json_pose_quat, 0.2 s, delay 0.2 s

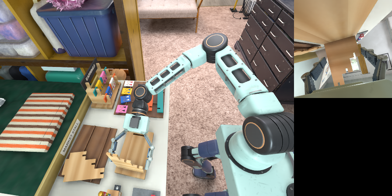R 455 67 77, 12 94 -32, -99 13 0, 127. Base. Camera 334 208 642, 11 -63 -77, -99 -9 -7
{"arm": {"position": [0.455, 0.067, 0.077], "rotation": [0.438, -0.536, 0.609, 0.387], "gripper": 0.127}, "base": [0.000, 0.000, 0.000]}

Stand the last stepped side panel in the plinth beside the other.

{"arm": {"position": [0.455, 0.062, 0.080], "rotation": [0.437, -0.536, 0.610, 0.387], "gripper": 0.126}}
